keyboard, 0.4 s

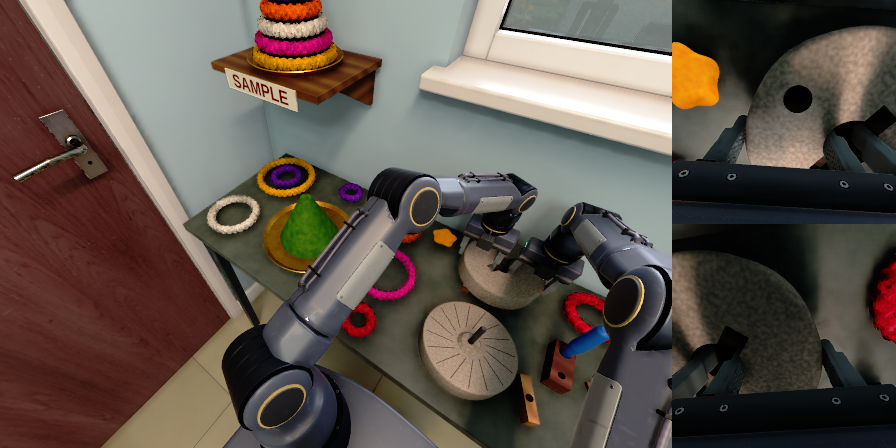R 481 627 368, -4 100 2, 79 4 -62, 74. L 384 629 445, 3 100 -3, 78 -4 -62, 74. Base. Camera 688, 0 74 67, 100 0 0

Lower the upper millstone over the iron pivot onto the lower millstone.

R> a3 r53 s4 j1 x9 L> a3 r54 s3 x9
